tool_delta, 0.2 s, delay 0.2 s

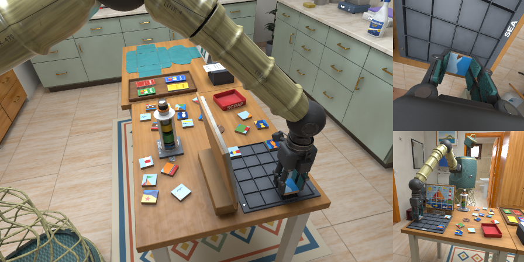R 235 599 477, 0 100 0, 98 0 21, 45. Base. Camera 653, -4 63 77, 100 6 0

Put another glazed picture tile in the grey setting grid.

R500499503500500500485 B500500500
